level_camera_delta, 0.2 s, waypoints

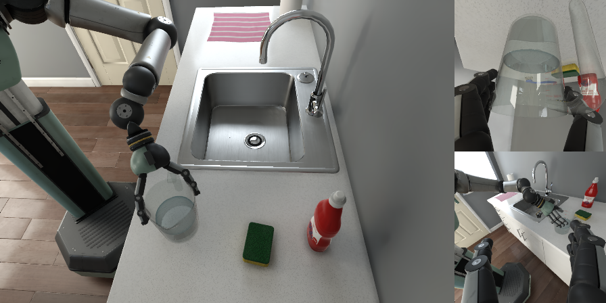R -500 361 211, 62 36 69, 70 12 -70, 126, tips 0 -75 145, 23 74 147, 0 74 147, -23 74 147. L -168 580 310, 39 64 -66, 86 0 50, 113, tips 0 65 145, 23 -61 147, 0 -66 147, -23 -69 147. Camera 1608, -4 78 62, 100 5 0

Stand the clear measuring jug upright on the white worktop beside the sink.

R500500500500500500500 L499498503500500500501t500500501i500499500m500499500r500499500
